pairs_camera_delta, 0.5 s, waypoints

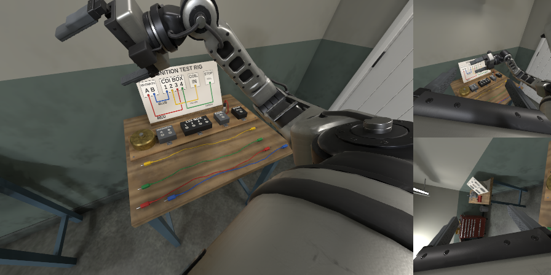R -209 -153 275, -94 27 20, 27 24 93, 110. L -224 -61 -2, 21 -56 80, 96 29 -5, 110. Base. Head -40 45. Camera 501, 0 -71 -71

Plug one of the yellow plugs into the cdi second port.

R: position x=+11 y=+74 z=+131 rotation rx=-53.4 ry=+29.9 rz=+1.0 | L: position x=+0 y=+0 z=+0 | base forward=+0 left=+0 turn_left=+0.0
